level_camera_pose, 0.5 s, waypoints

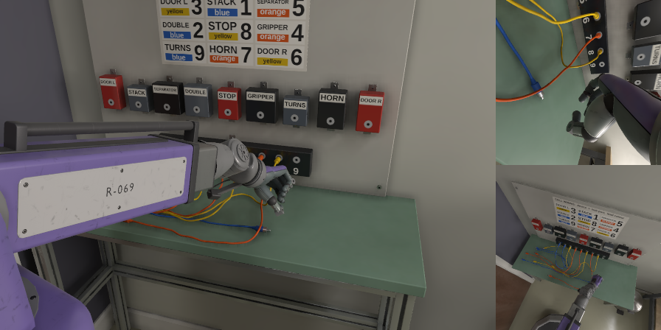R 82 495 818, 59 80 -9, 17 -1 99, 7, tips 17 29 104, 18 66 105, 7 36 87, -9 31 78, -18 32 70. Base. Camera 1367, 0 42 91, 100 1 0
R520624455559580491517499599007t500500500i500500500m500500500r500500500l500500500 B500500500

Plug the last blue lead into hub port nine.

R519637453557580482530500595007m500499499
